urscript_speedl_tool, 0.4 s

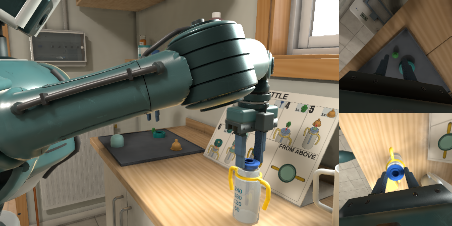R 180 219 571, 0 100 1, 87 -1 49, 45. L -79 281 1288, 7 99 12, 89 0 -45, 36. Base. Camera 1244, 0 19 98, 100 0 0

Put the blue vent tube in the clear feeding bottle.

speedl(in_tool([-0.001, 0.001, 0.023, 0.00, 0.00, 0.00]), a=5) # right
rq_move(161) # right
speedl(in_tool([0.000, 0.000, 0.000, 0.00, 0.00, 0.00]), a=5) # left
rq_move(172) # left
set_base([0.000, 0.000, 0.000])
